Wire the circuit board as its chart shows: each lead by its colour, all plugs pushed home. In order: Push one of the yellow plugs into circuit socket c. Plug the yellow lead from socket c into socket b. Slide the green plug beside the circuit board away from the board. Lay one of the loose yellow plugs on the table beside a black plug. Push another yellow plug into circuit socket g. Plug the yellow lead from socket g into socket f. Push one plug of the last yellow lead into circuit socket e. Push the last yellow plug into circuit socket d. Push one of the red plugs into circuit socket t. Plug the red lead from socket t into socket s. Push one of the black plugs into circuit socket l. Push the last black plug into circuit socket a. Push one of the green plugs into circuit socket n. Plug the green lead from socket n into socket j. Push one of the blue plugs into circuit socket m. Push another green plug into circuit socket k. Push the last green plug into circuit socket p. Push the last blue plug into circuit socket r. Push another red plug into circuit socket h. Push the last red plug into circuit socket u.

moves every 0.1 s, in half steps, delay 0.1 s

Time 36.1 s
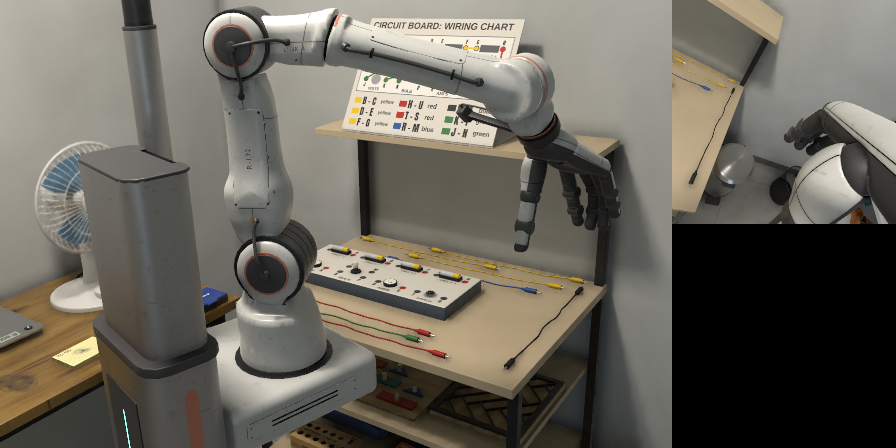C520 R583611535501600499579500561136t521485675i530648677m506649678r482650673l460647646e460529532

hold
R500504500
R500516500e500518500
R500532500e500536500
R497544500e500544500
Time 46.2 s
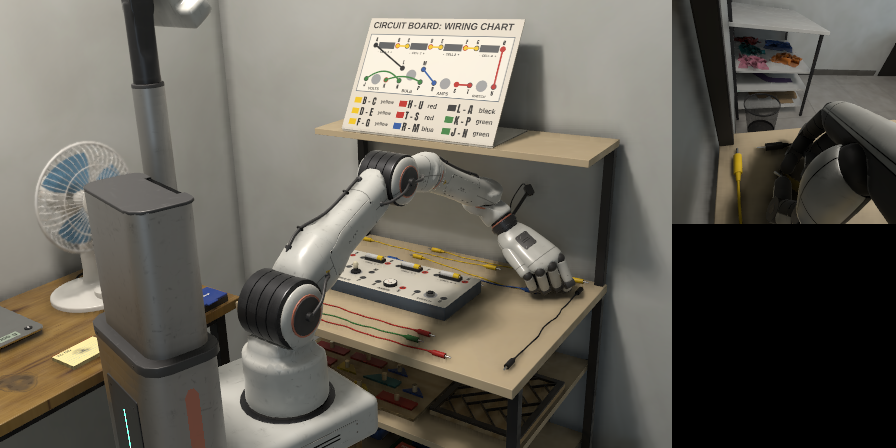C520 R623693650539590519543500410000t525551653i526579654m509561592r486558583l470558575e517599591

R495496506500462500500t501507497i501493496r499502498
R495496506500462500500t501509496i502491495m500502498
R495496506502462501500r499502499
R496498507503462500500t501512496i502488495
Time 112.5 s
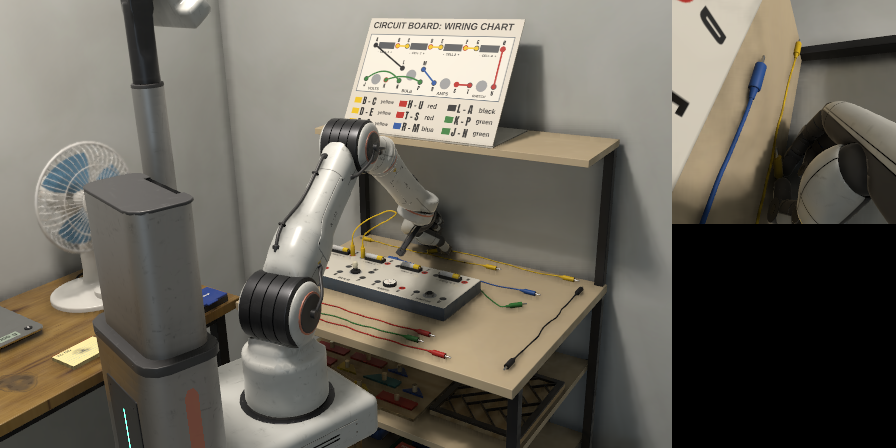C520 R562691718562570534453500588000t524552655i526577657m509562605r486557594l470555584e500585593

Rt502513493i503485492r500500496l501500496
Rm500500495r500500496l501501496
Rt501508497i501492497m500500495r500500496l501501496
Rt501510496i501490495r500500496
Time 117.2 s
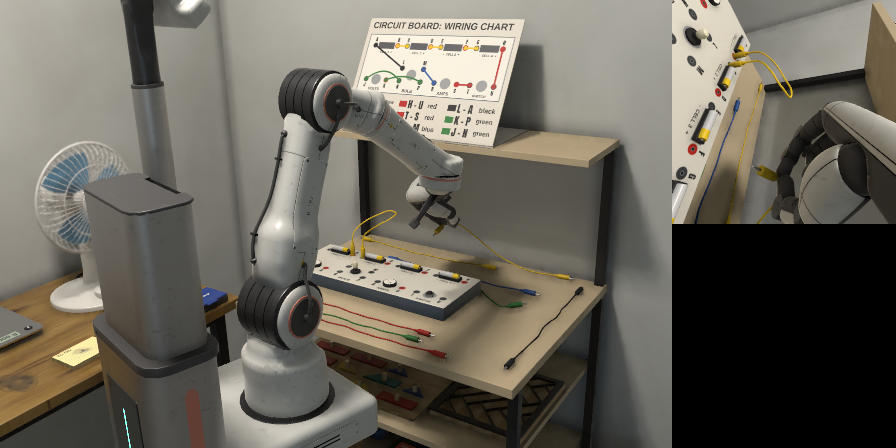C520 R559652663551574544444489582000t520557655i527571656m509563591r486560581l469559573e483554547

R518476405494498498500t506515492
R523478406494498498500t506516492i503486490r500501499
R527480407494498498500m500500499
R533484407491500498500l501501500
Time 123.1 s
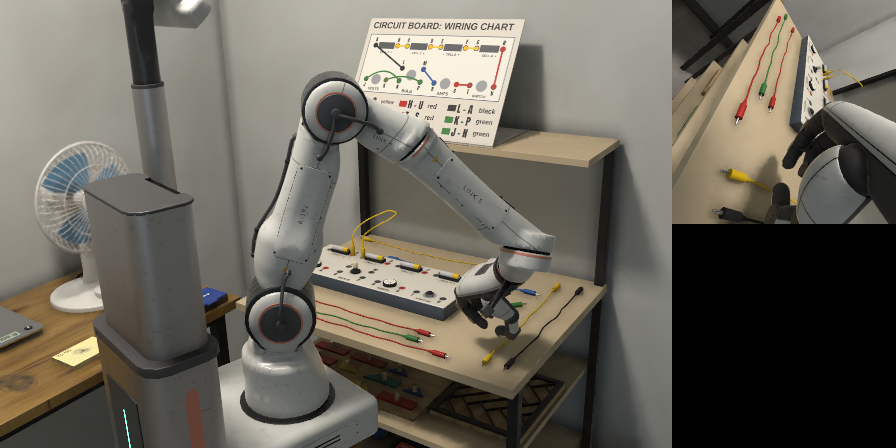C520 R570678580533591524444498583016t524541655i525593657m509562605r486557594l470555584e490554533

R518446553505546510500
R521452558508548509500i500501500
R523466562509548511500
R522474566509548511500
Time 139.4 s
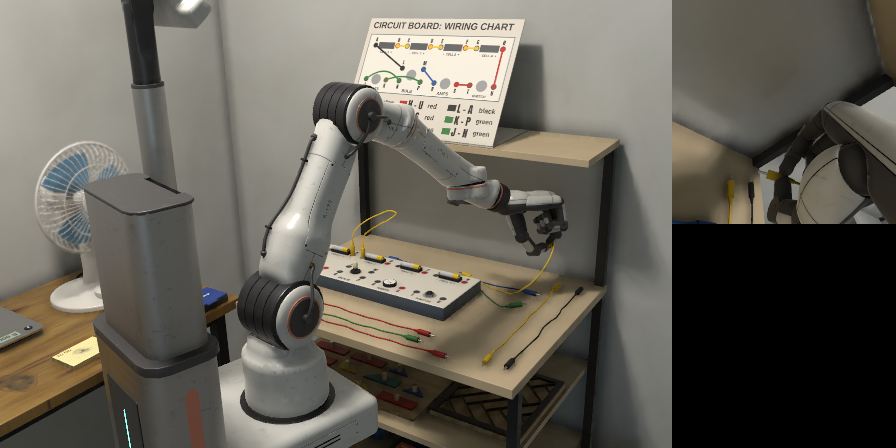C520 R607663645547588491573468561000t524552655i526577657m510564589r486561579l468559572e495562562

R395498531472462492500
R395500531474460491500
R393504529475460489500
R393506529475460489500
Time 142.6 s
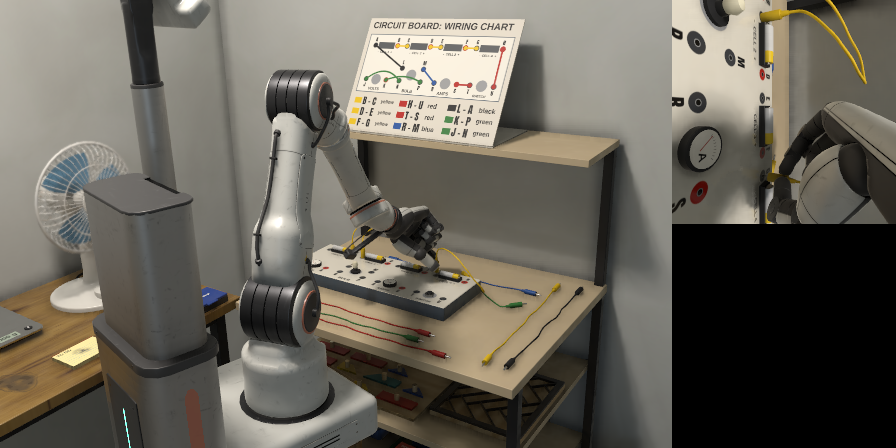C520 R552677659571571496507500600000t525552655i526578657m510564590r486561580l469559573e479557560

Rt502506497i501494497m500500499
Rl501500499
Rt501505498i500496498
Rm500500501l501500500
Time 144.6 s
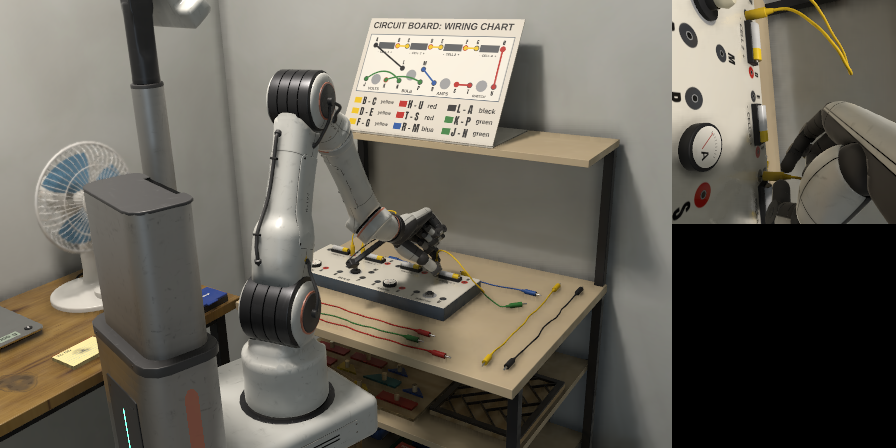C520 R553677658571570507507484598004t525548655i525584657m510563592r486560582l468559574e480556559

Ri500495500r500498511l502497510
Ri500495500
Rt500503498i501496498m500500501
Rt501510494i502489493m500500496r500500497l500501497
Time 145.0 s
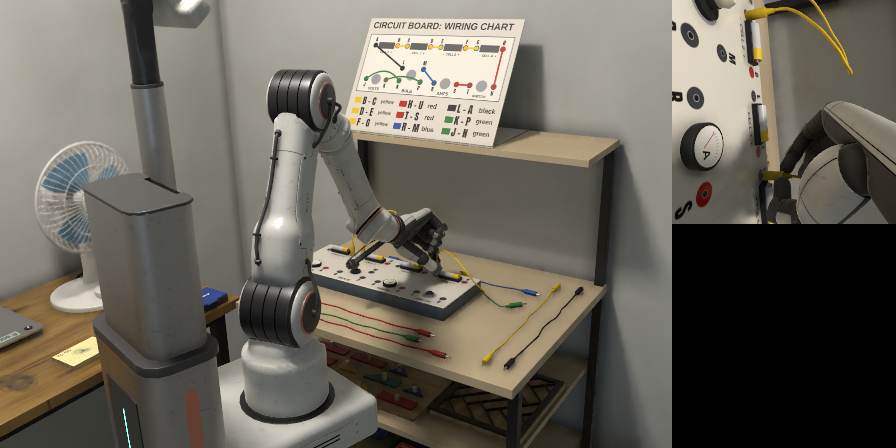C520 R553677658571570507507484598000t525552655i525581658m509562605r486557594l470555584e480556559

Rt502517490i504482488r500500496l501500496
R501500498t502520489i504480488m500500495r500500496l501501496
R501504498m500500495r500500496l501501496
R498510499r500500496
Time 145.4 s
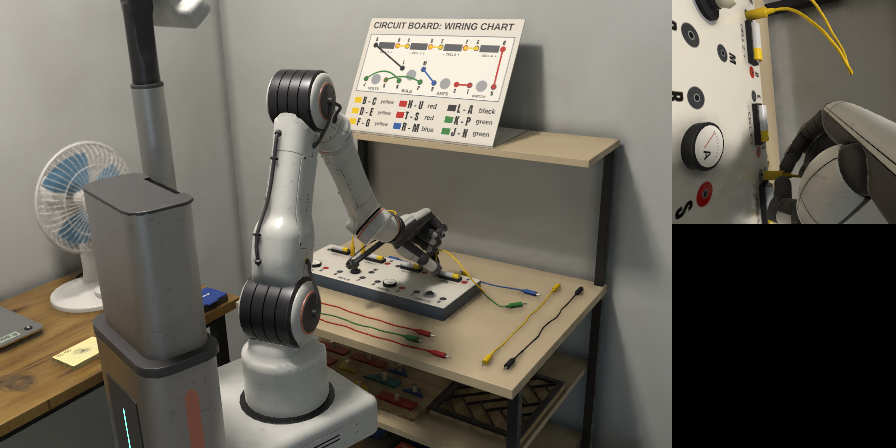C520 R553677658572570507507484598000t525553654i527579656m509562600r486557590l470556580e480556559

R498512499m500500496r500501496l500501497
R501516498m500500496r500501496l500501497
R503516497
R503514497m500500496r500501496l500501497
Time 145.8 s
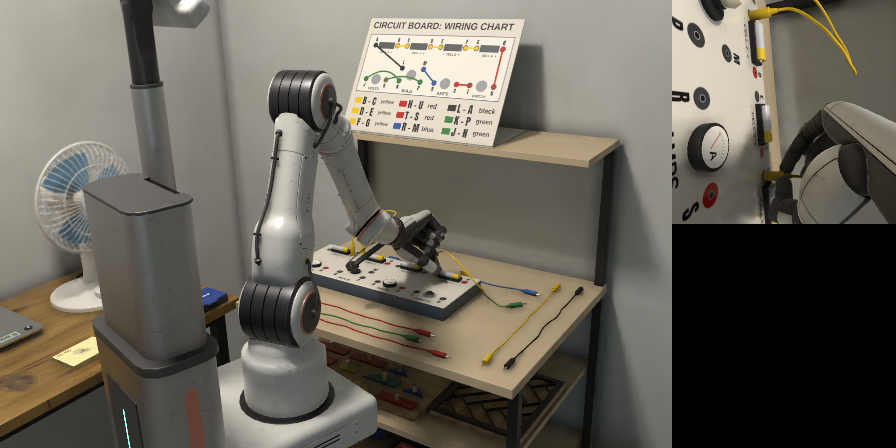C520 R553679658571570507507484598000t523553654i527579655m509562594r486558584l470558576e481557560

R501516498
Rm500501497r499501497l500501498
hold
Rm500502498r499502498l500501499
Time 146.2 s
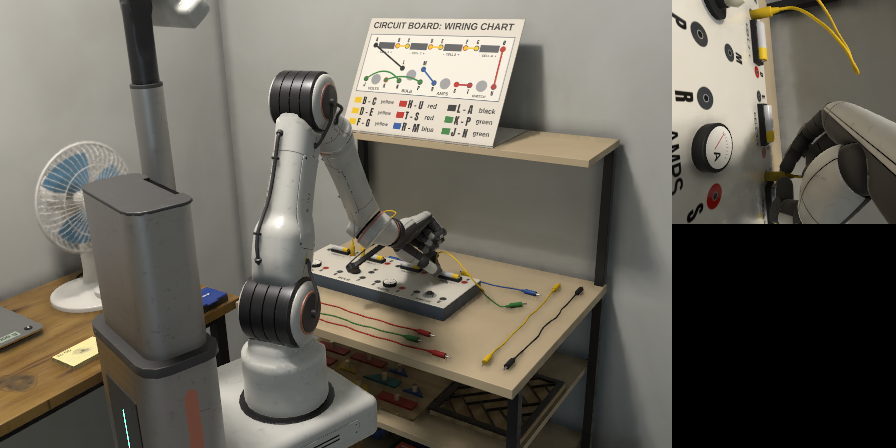C520 R553679658571570507507483598000t523553654i527579655m509563591r486559581l469559573e481557561

hold
R503514497
hold
hold
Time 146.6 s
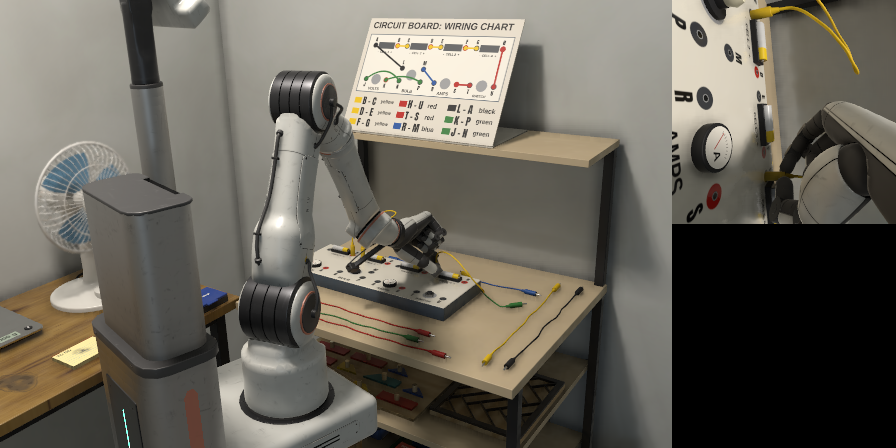C520 R553679658571570507507484598000t523553654i527579655m509564589r485560580l469560572e481557561

hold
R503506497t504518491i503483491r500501499
R503500497t502508497i501492497
R501498498t499500500i501500500r500499500
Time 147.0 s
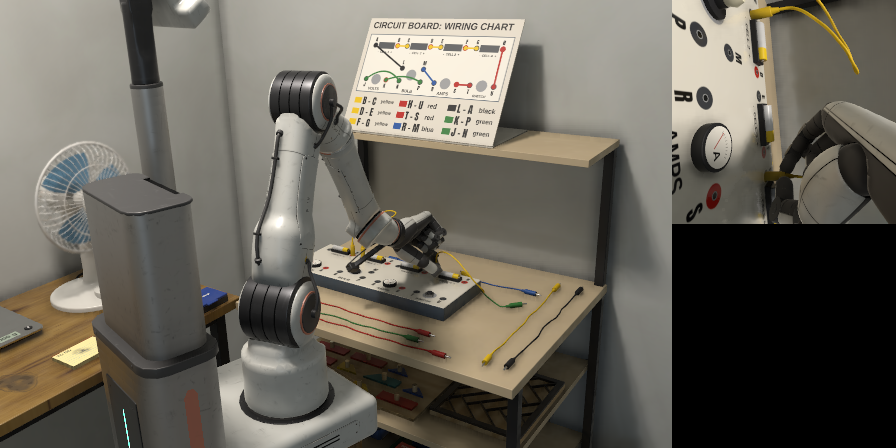C520 R553679658571570507506484598000t523553654i526579655m509564589r486561579l469560572e480557560

R500494497t499499499i500501500r500499500
R494486495t499498499i500502499
R487474497t500498499i500502499
R479458497t500496500i499505500m500499502r500500501l500499501
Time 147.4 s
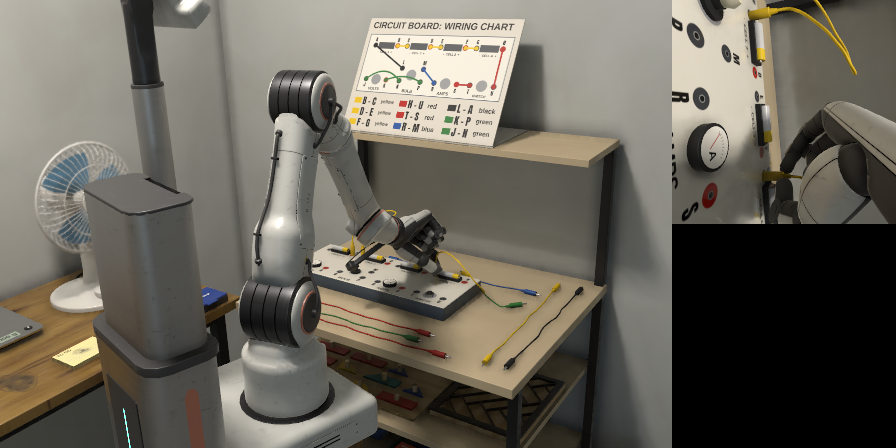C520 R552677658571570507507484598000t522551654i526581655m509564589r486560580l469560572e479556558

R475452495t501496501i499505501m500499507r500499506l501498505
R483466496t501497501i499504501m500497511r500499505l502496506
Rm500498511r500498510l500499505
Rt501499500m500500508r500499507l500500505
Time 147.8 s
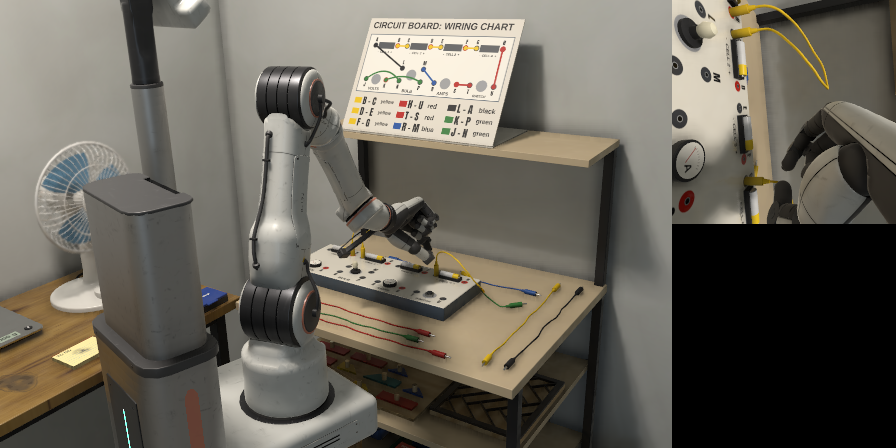C520 R548669658572570507506484598006t523547654i525587656m509561600r486558586l469556578e476554552

Ri500501500m500500503r500499506l500500504
Rm500501503r500500503
Rr500500502l501500502
R512496505500506506500l501500502
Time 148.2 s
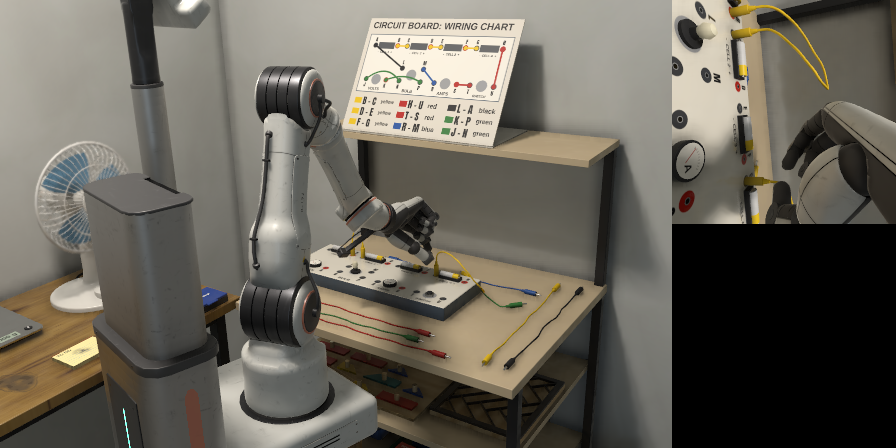C520 R548670658571570507507484598007t524546654i525588656m509562604r486557593l469556582e476554552

R530492518503520515500
R543488529508530525500l500499501
R547484535512534529500l500499501
R547480535515534529500
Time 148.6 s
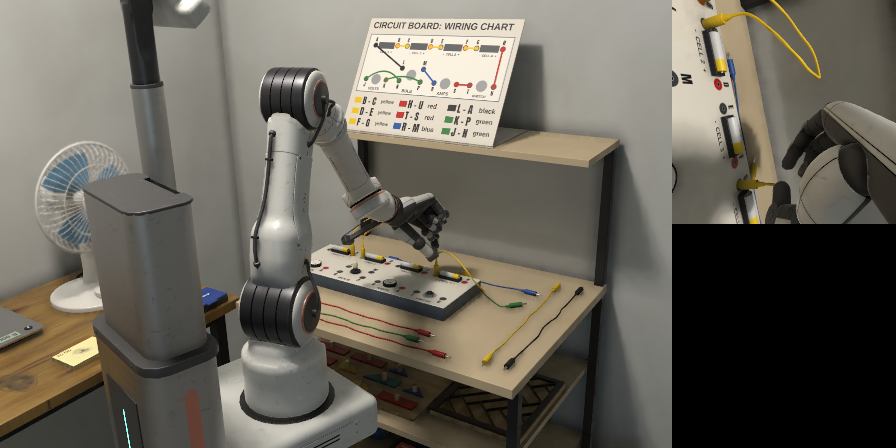C520 R555669662562579498525483595008t524546654i525588656m509562605r486557594l470556584e479556558

R545480531518534528500
R543490521521536528500
R542502510521536528500
R541516495519536527500
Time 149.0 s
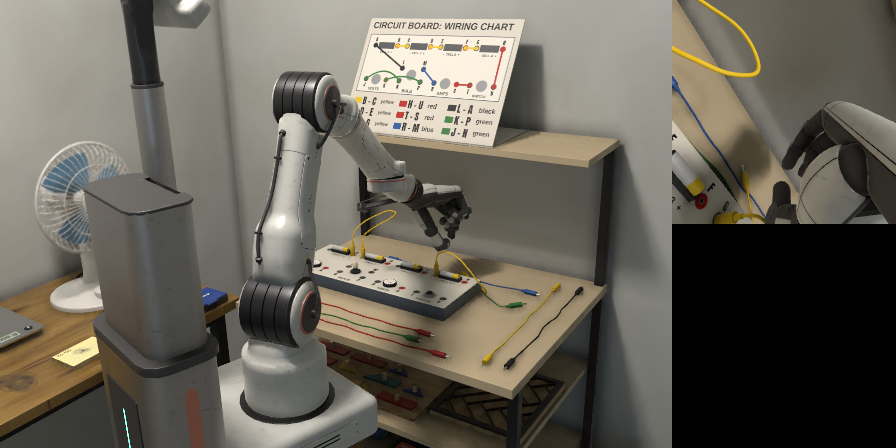C520 R565668668539592496556480580008t524546654i525588656m509562605r486557594l469555584e484559563

R540524487516536527500
R537530482516536527500
R534532482516536527500
R531534482516536527500
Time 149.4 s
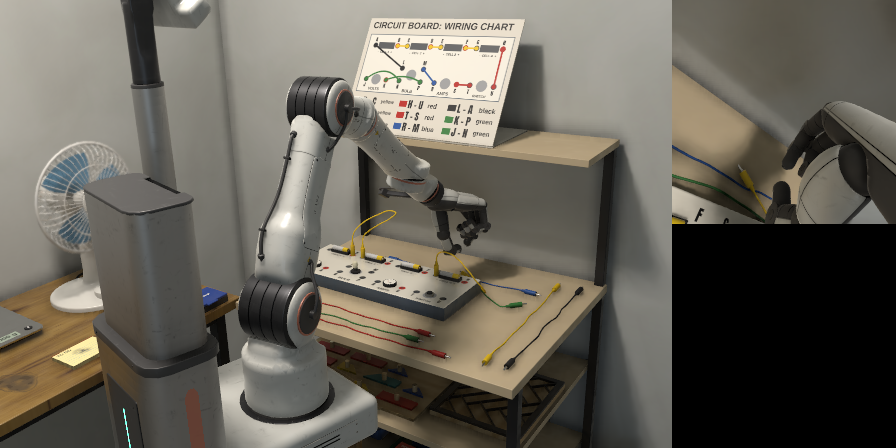C520 R571674666520598499577485562008t524546654i525588656m509562605r486557594l469555584e490562567

R530534484518536526500
R527532484519536524500
R526530485517534523500
R522520490513526516500
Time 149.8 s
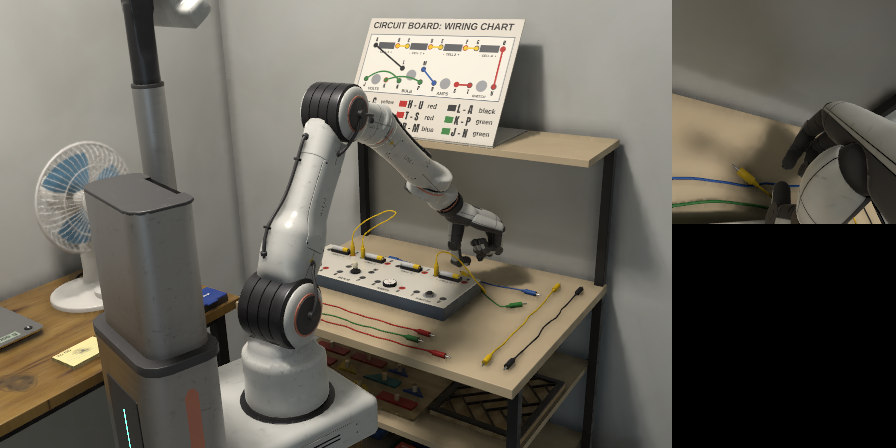C520 R576682663501600509593496537008t524546654i525588656m509562605r486557594l469555584e496565570

R511508494506512508500
R501498496
hold
hold
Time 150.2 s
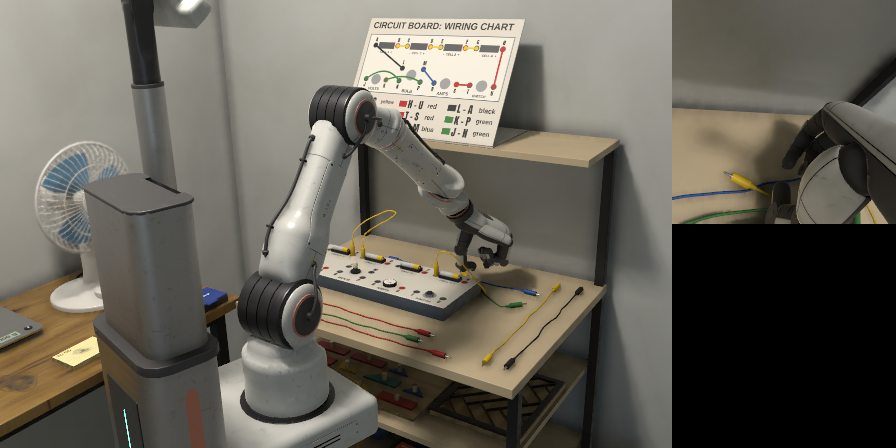C520 R578684662496599514596500529008t524546654i525588656m509562605r486557594l469555584e497566570

R488502514498512499500
R478508526500524500500
R475514532500530500500
R477518530498530499500
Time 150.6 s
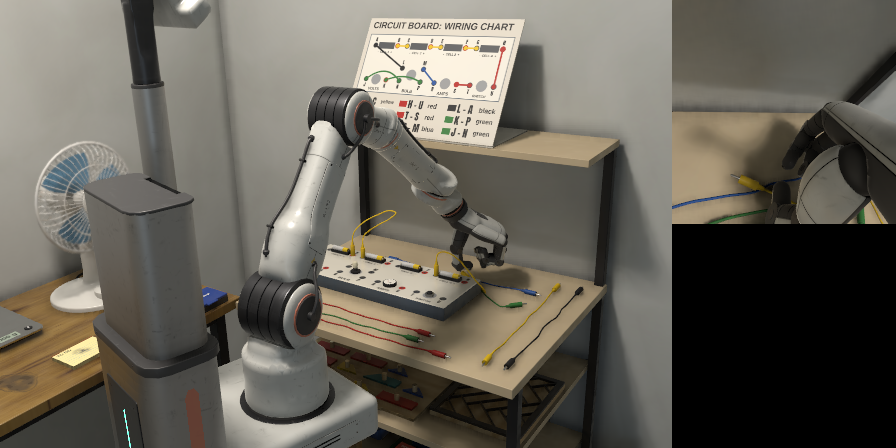C520 R575685666497599514598500518008t524546654i525588656m509562605r486557594l469555584e496568575

R478520526498530499500
R482522518498528499500
R489522509500516500500
R497520503
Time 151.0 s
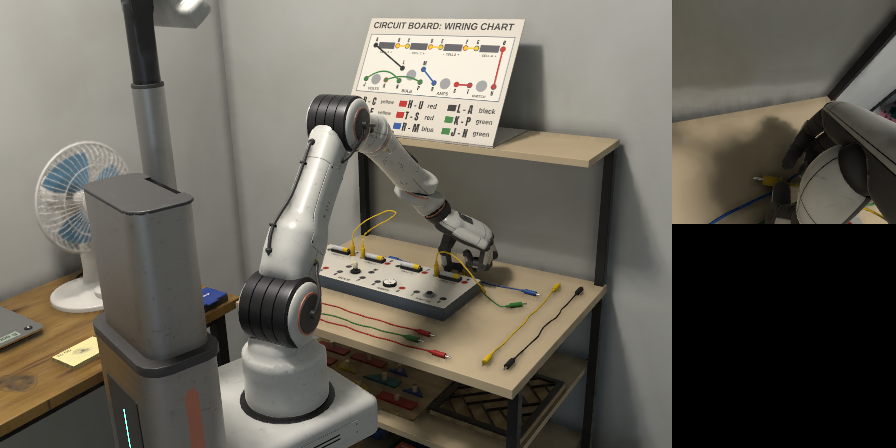C520 R571691672501599514600500496008t524546654i525588656m509562605r486557594l469555584e495573582

R501508498500500500500
hold
R507496501
R517498504
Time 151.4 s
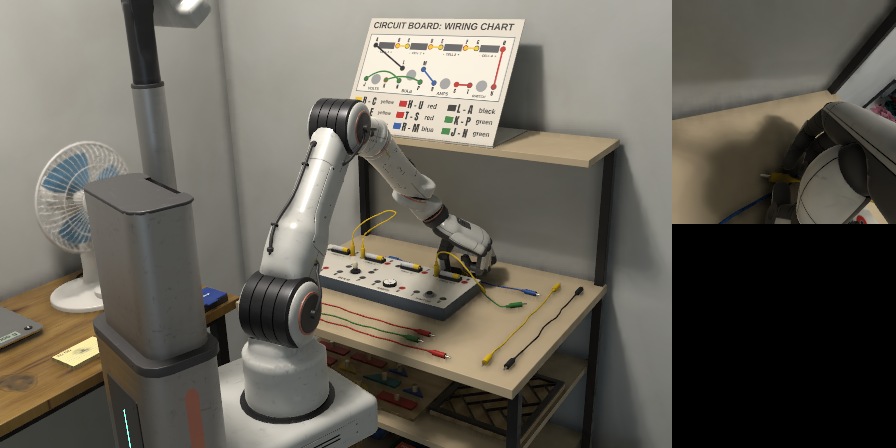C520 R572692672501599514600500496008t524546654i525588656m509562605r486557594l469555584e496574583

R522500505
R520498504
R517498502
R517496502
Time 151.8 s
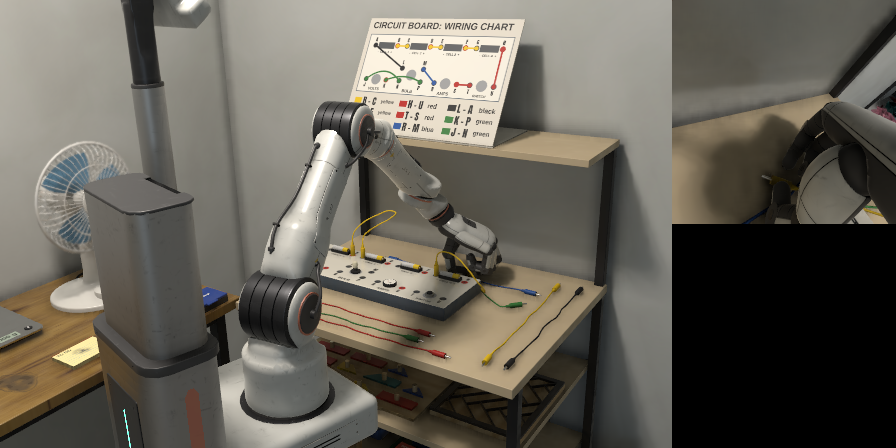C520 R576692673500599514600500496008t524546654i525588656m509562605r486557594l469555584e498576584

R516496503
R516498503
R513498503
R513498503
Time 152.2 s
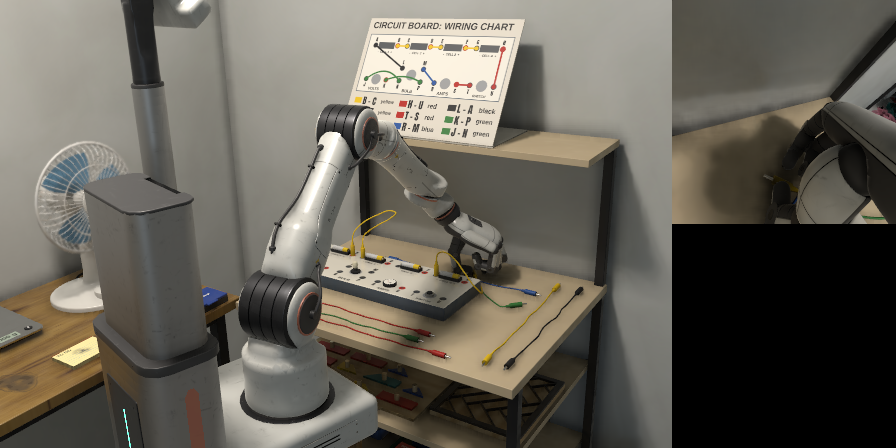C520 R580692674500599514600500496008t524546654i525588656m509562605r486557594l469555584e499578585

hold
R501496498
R495488496
R494480492
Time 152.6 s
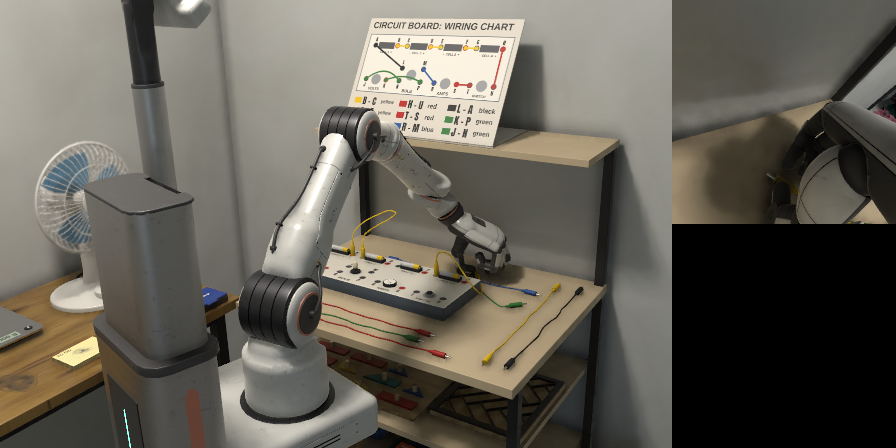C520 R581692675500599514600500496008t524546654i525588656m509562605r486557594l469555584e500578585

R495472478
R497470463
R496474452
R495482454
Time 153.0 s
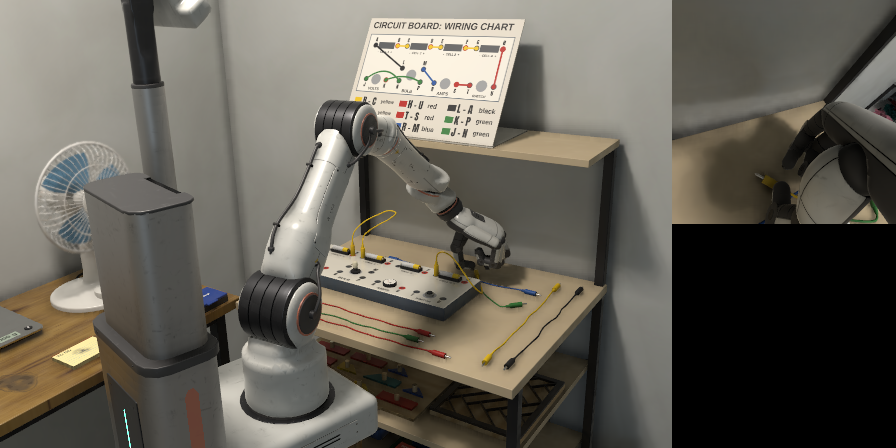C520 R580687669501599514600500496008t524546654i525588656m509562605r486557594l469555584e497572579

R496490470
hold
hold
hold
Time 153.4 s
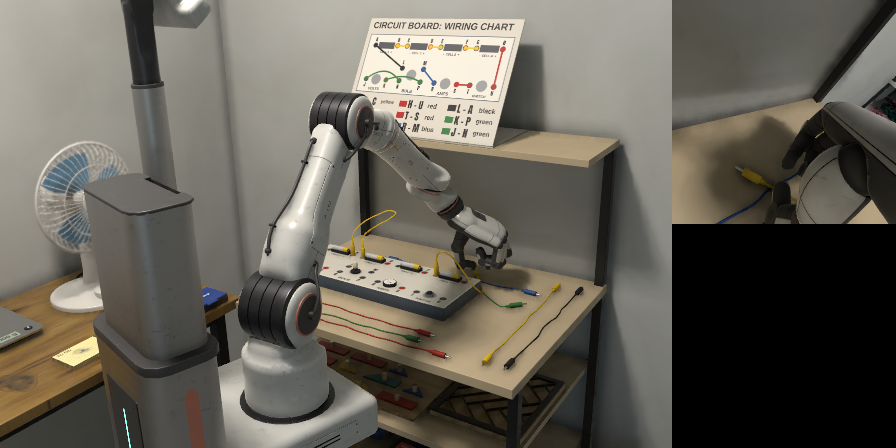C520 R579685665501599514600500496008t524546654i525588656m509562605r486557594l469555584e497570577

R498498499
R497500500t500502500i500498500
R498504511508502499500
R498512524514502499500
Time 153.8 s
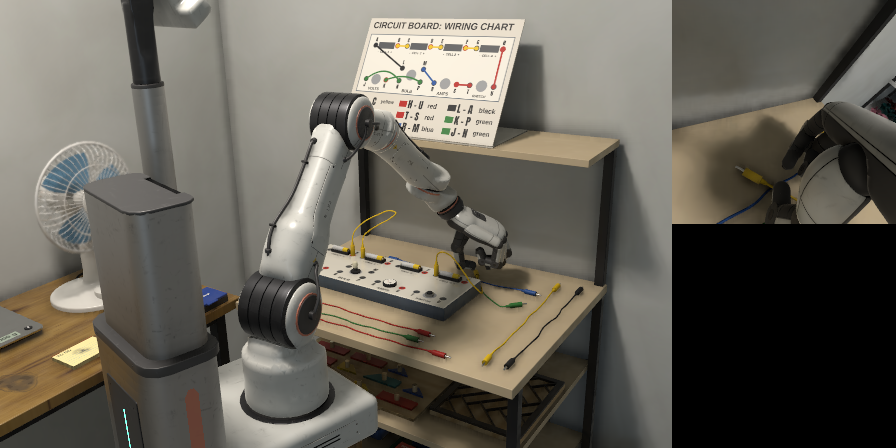C520 R579686666501599516600500496006t524547654i525587656m509562605r486557594l469555584e497570578

R499520526516502500500
R500524521516502500500t501504499i501496499m500500497r500500497l501501497
R499526510510502498500t500499500i500499500m499500500r500499500l501500500
R497524503t500502499i500497499m500500499r500500499l500500499
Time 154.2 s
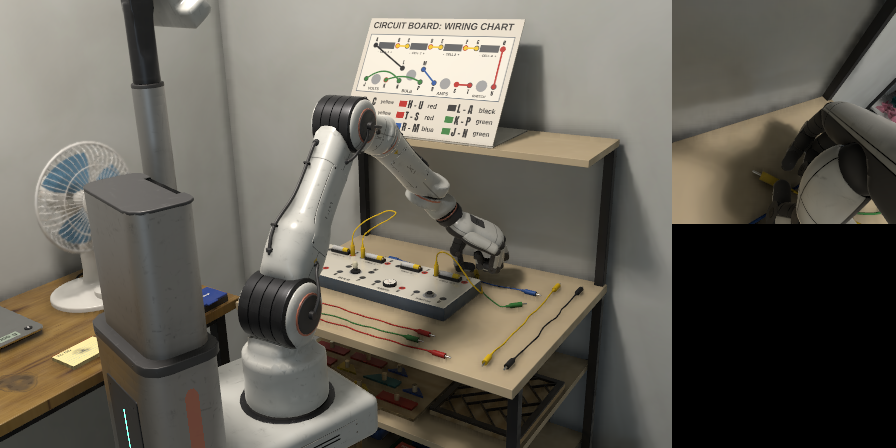C520 R579690671501597525600500494002t525550654i526584656m509562603r486557592l470556583e498573580

R500516500t500498501i499501501m500500502r500500502l500499502
R500512497l500500501
hold
R500502497
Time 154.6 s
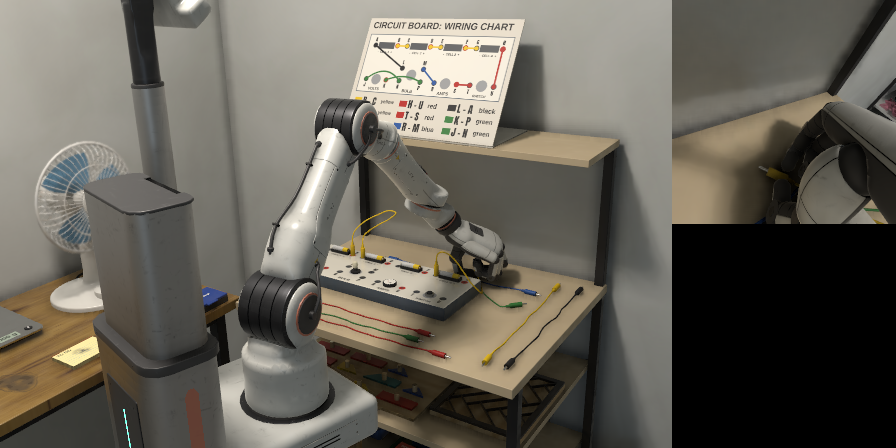C520 R579694672502597526600499494003t524549654i525585656m509562605r486557594l470555584e498574581

R500502497
Rt500504501i501496501
hold
Ri501495500
Rt500503500i500495500
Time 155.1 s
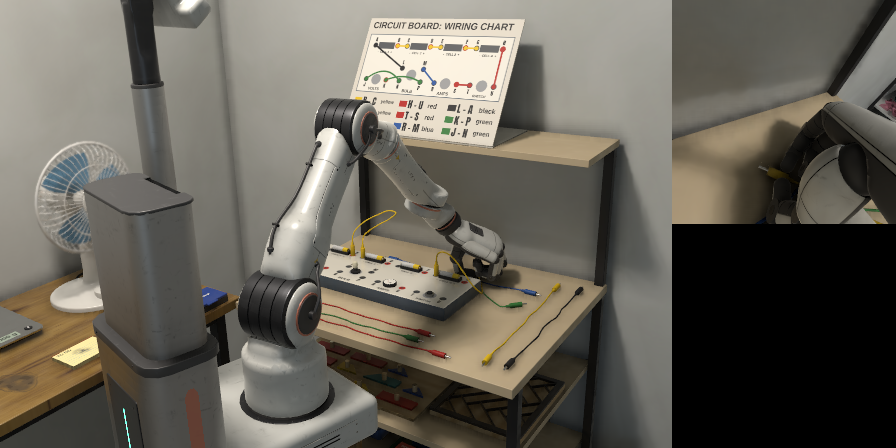C520 R579694672502597526600499494000t525552654i526581657m509562605r486557594l470555585e498574581

Rt500500499i500498499
Rt500503498i500497498m500500497r500500497l501501497
R498500496t501506497i501494496m500499495r500500496l501501496
R498492496r500500496
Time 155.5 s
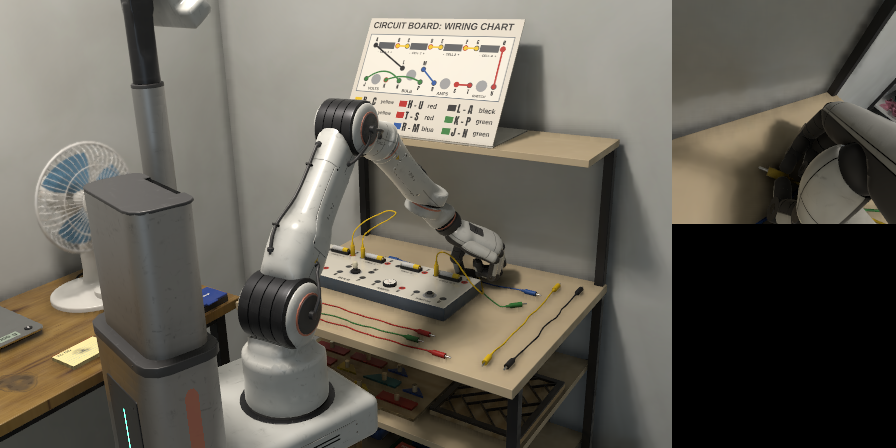C520 R579694672502597526600499494000t525552653i526580656m509562602r486557591l470556582e498574581

R500486497t500506498i501494497m500500495r500500496l501501496
R500480497t500504499i500496499m500500495r500500496
R500478497t500502500i500498500r500501496l500501497
R498476499m500500496r500501496l500500497
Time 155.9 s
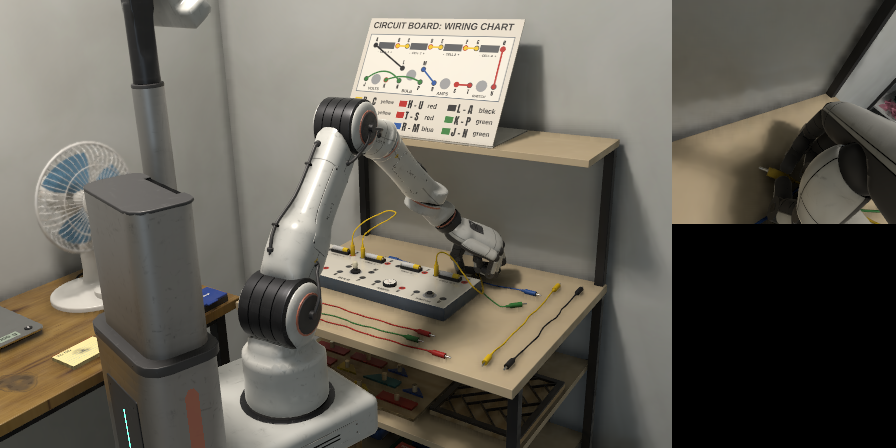C520 R579691672502597526600499494000t524553654i526579656m509562597r486557587l470557578e498572580

R500474500m500501496r500501496l500501497
R500472500t501504498i501496498r499501497
R500480497
R500490497m500501500r499502499
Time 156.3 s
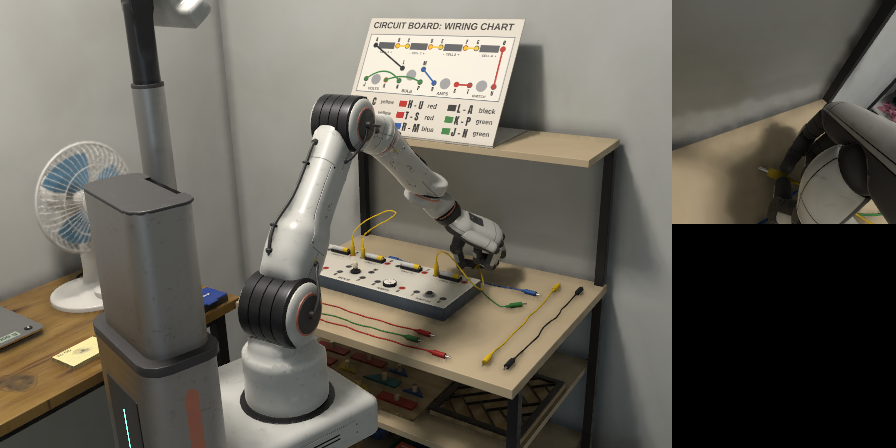C520 R579686672502597526600499494000t525552654i526580657m509562592r486558583l470558575e497571578

R500496497
hold
hold
R483486501491482495500t500504499
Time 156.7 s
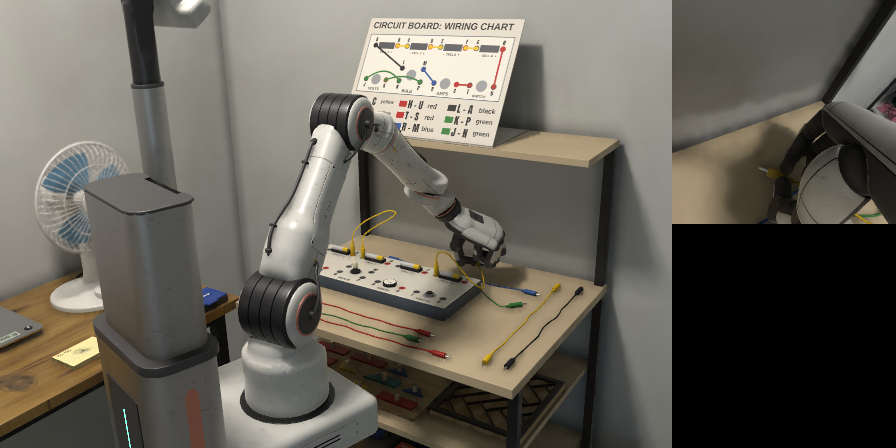C520 R579685672502597526600499494000t525553654i526579657m509563593r486560582l469558575e496571578

R468476504482466487500m500500499r500501499l500500499
R462470507477460483500i500495498m500500498
R462472507477458483500t501505498r500501498l500500498
R464468508477458483500t501506497i501494497m500501498r500501498l500501499
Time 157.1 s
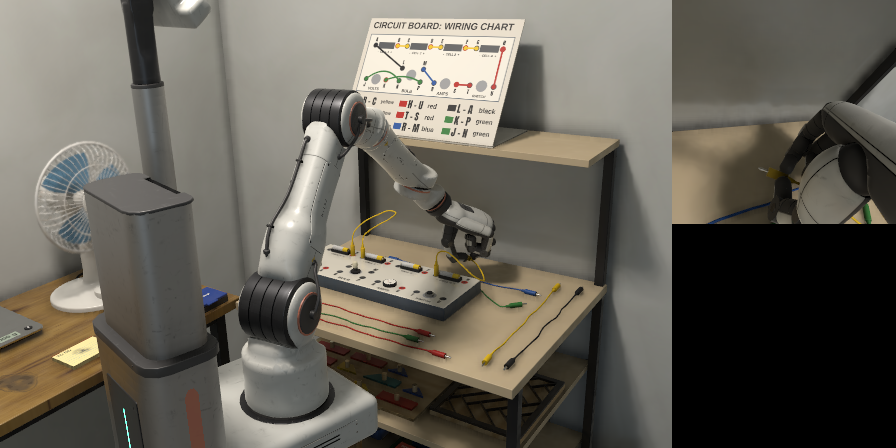C520 R572680673508599512597490523000t524553655i526579657m509563591r486560581l469559574e492567576

R465468510479460482500t501507496i501493496l500501499
R467466514480460480500t501508497i501492496
R468468512480460480500t501509496m500500499
R471468512481462479500
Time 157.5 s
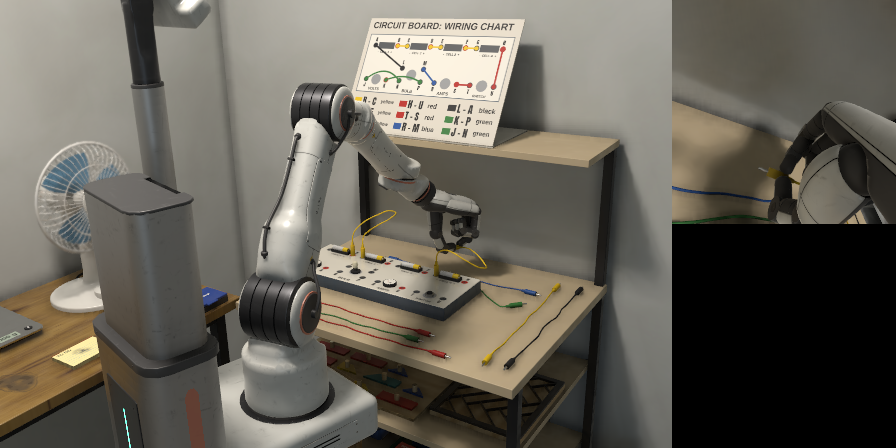C520 R564672675524597498580481557000t524553654i526579657m509564589r486561580l468560573e487564573

R475468510481464476500i502491495
R475468505480464475500
R474472493480464475500
R473478482478464473500
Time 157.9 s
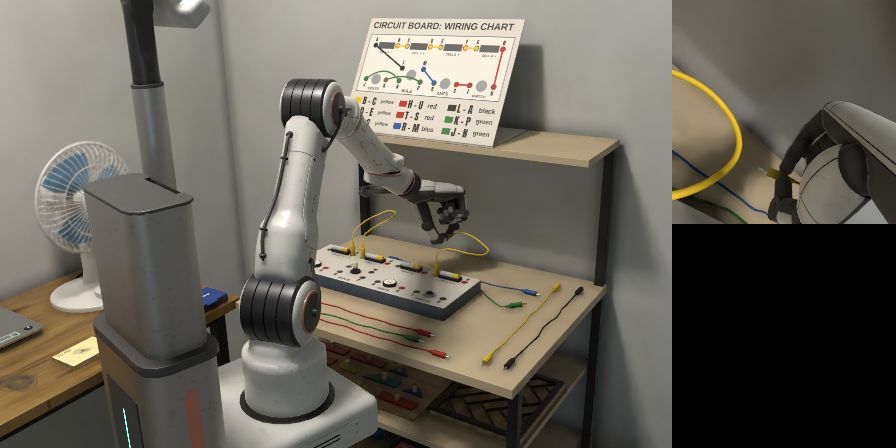C520 R560666676542591493560479577000t524553654i526579656m509564589r486561580l468560573e483561569

R472488471477468475500
R471504467475468474500
R472518465474466475500
R473530464474466478500
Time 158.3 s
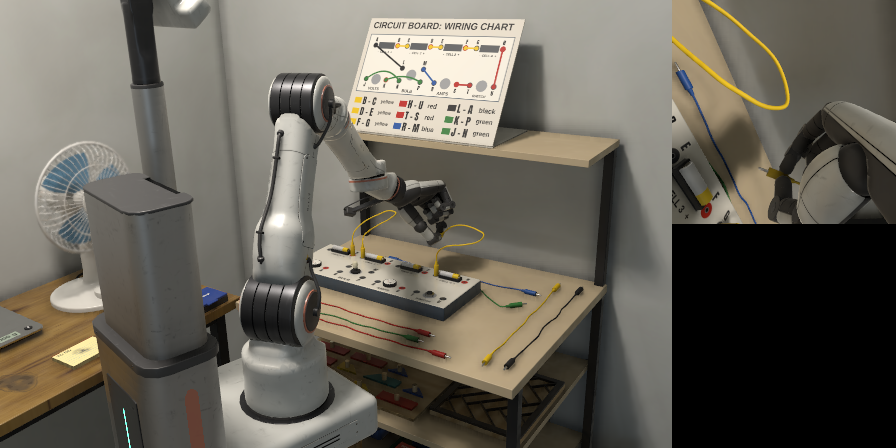C520 R555667669564576490530487594000t524553654i526579656m509564589r486561580l468560573e479558564

R472536465476466476500
R470536474477468478500t501507497i501493497r500500499
R472530481482472482500i501494497
R484518488488484490500t501506498l501500499
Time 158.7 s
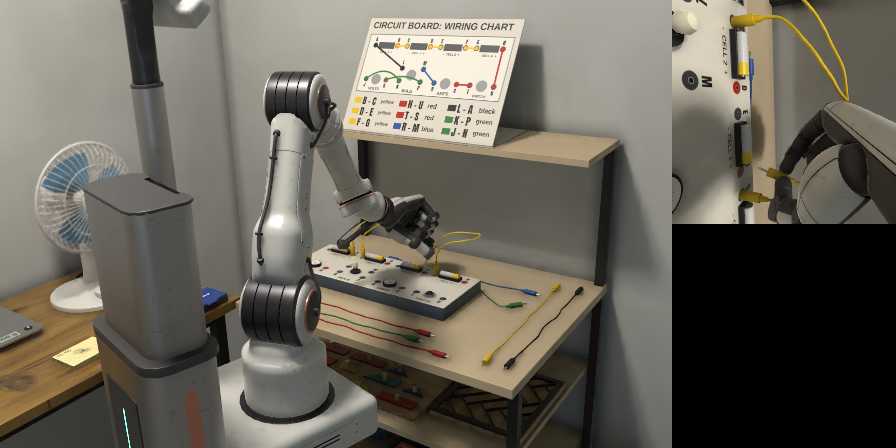C520 R550673665576565495509498600000t524553654i526579657m509564589r486561580l468560573e477558563

Rt501505498i501495498
Ri501494497
Rt501504498i500496498
R500498497m500500501l501500501
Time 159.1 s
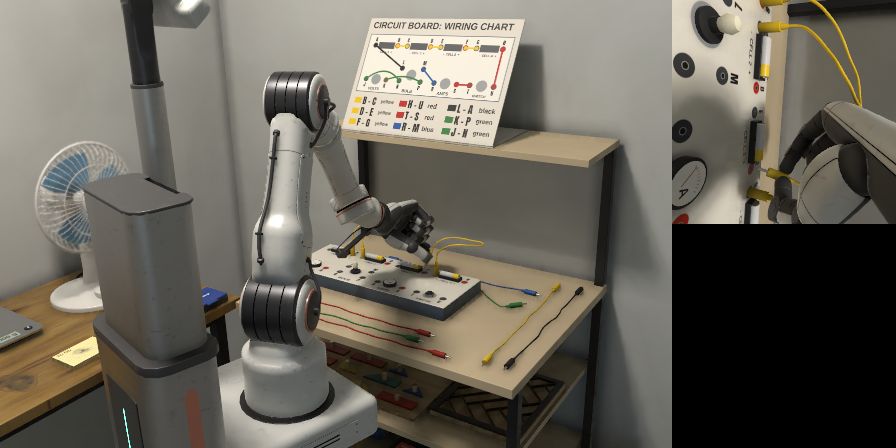C520 R549674664577564495507500600000t524553655i526579657m509564589r486561579l469559572e477558563

Rr499500501
hold
hold
R497506492
R492512488
